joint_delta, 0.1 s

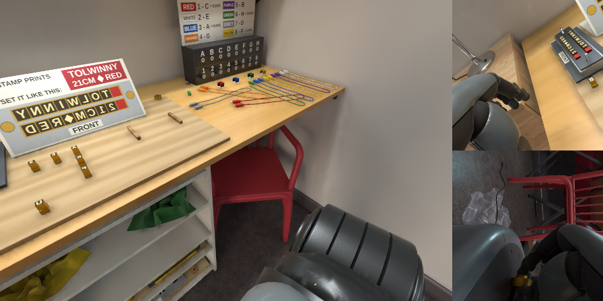R joints -3 30 -103 44 -55 44 -45, -130 -131 274, -19 68 -71, -98 -15 12, 0, tips 16 34 123, 24 58 124, 6 44 70, -13 40 62. L joints 65 66 -26 116 70 -102 52, 569 209 1032, 0 0 -100, -100 0 0, 96, tips 17 13 122, 29 -106 123, 6 -107 125, -18 -107 121. Torso joints 455. Base. Head -51 38. Camera 105 -67 1224, 50 -62 -61, -78 -63 0

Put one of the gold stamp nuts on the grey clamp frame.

R500508502505501502496500t503514495i499486494m500500497r500500497 B500500500 E501500
